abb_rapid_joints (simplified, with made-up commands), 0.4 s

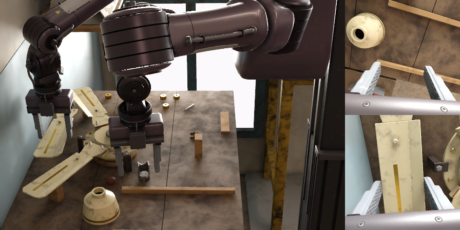R joints 84 4 -114 47 -68 11 47, 596 -73 77, 0 0 -100, -100 0 0, 65. L joints 105 45 -123 128 -65 -6 -91, 346 169 143, 0 -1 -100, -98 -18 0, 67. Torso joints 801. Base. Camera 196 1172 861, 6 -86 -50, -100 -5 -3
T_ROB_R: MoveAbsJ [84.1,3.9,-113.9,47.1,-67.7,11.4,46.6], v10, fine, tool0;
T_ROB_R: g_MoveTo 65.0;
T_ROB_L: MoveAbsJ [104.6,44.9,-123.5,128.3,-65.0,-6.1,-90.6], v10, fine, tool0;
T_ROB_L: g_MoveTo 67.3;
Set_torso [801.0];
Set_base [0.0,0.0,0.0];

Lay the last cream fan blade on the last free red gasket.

T_ROB_R: MoveAbsJ [90.8,10.5,-109.8,62.3,-72.6,9.5,47.3], v200, fine, tool0;
T_ROB_R: g_MoveTo 52.4;
